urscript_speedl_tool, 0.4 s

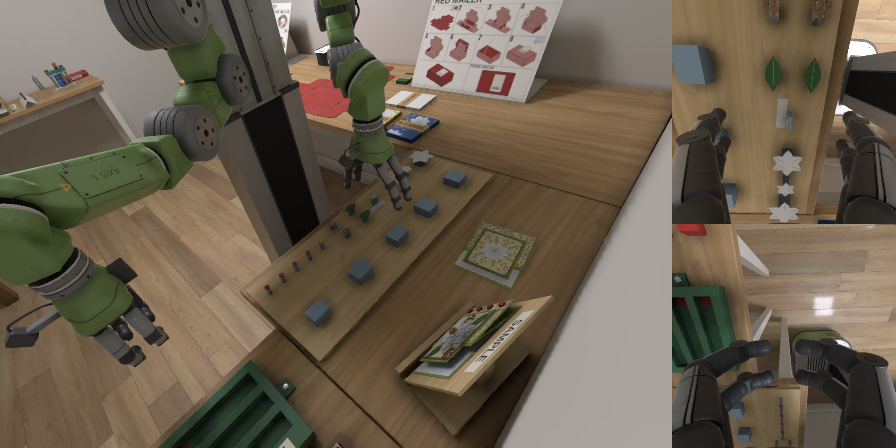R -367 402 244, 2 100 3, -71 0 70, 22, tips 18 -19 131, 18 19 130, -18 19 131, -18 -19 130. L 10 458 600, 0 100 0, -72 0 69, 126, tips 19 73 147, 18 -73 147, -18 -73 147, -18 73 147. Base. Camera 1312, -12 67 73, 98 18 0

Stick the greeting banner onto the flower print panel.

speedl(in_tool([0.000, 0.000, 0.000, 0.00, 0.00, 0.00]), a=5) # right
rq_move(211) # right
set_thumb([0.000, 0.000, 0.000]) # right
set_index([0.000, 0.000, 0.000]) # right
set_middle([0.000, 0.000, 0.000]) # right
set_ring([0.000, 0.000, 0.000]) # right
speedl(in_tool([0.000, 0.000, 0.000, 0.00, 0.00, 0.00]), a=5) # left
rq_move(50) # left
set_thumb([0.000, -0.042, 0.000]) # left
set_index([0.000, 0.038, 0.001]) # left
set_middle([0.000, 0.038, 0.001]) # left
set_ring([0.000, -0.040, 0.001]) # left
set_base([0.000, 0.000, 0.000])
